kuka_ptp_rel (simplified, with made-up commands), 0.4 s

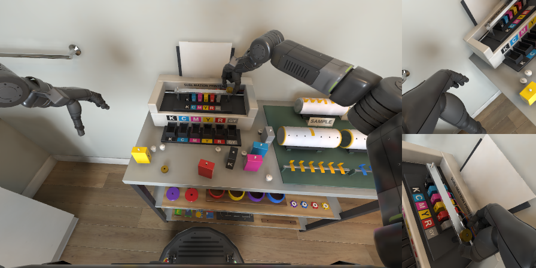R joints 89 29 -86 70 81 -56 10, 637 -116 165, 0 0 -100, 85 53 0, 25, tips 15 19 125, 15 75 126, 7 43 74, -10 40 66, -21 39 59. L joints 42 74 -27 118 72 -74 22, 438 342 193, 0 0 -100, -97 25 0, 96, tips 15 12 123, 21 -106 124, 4 -106 125, -13 -107 122, -28 -104 102. Torso joints 317. Base. Head 0 50. Camera 81 1 562, 62 0 -78, 0 -100 0

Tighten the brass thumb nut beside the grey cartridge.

R: PTP_REL {A1 0.27, A2 -0.08, A3 -0.52, A4 0.57, A5 -1.63, A6 -0.24, A7 3.47}
R: GRIP(15.1)
R: SET_thumb({thumb_x 0.0, thumb_y 6.1, thumb_z 0.0})
R: SET_index({index_x 0.8, index_y -6.5, index_z 0.6})
